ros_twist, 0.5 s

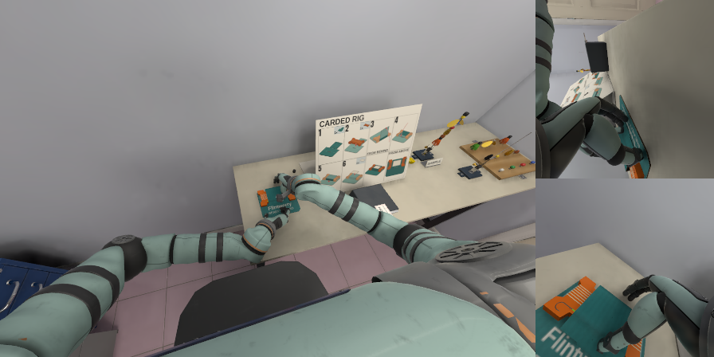R 445 -169 21, 6 21 -98, 100 -3 6, 73, tips 13 -5 104, 18 80 105, 3 80 105. L 354 -126 12, 74 -2 -68, -4 100 -7, 46, tips 10 -10 104, 16 -69 106, 3 -69 105. Base. Head -15 51. Camera 93 -20 628, 56 -16 -81, -26 -97 2

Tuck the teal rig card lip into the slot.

right_twist: {linear: {x: 0.000, y: 0.000, z: 0.000}, angular: {x: 0.00, y: 0.00, z: 0.00}}
right_gripper: {position: 0.054}
right_thumb: {thumb_x: -0.002, thumb_y: 0.008, thumb_z: -0.001}
right_index: {index_x: 0.000, index_y: 0.000, index_z: 0.000}
right_middle: {middle_x: 0.000, middle_y: 0.000, middle_z: 0.000}
left_twist: {linear: {x: -0.001, y: 0.000, z: 0.000}, angular: {x: 0.00, y: 0.00, z: 0.00}}
left_gripper: {position: 0.047}
left_thumb: {thumb_x: 0.000, thumb_y: 0.000, thumb_z: 0.000}
left_index: {index_x: 0.000, index_y: 0.000, index_z: 0.000}
left_middle: {middle_x: 0.000, middle_y: 0.000, middle_z: 0.000}
cmd_vel: {linear: {x: 0.000, y: 0.000}, angular: {z: 0.000}}
head: {pan: 0.00, tilt: 0.00}
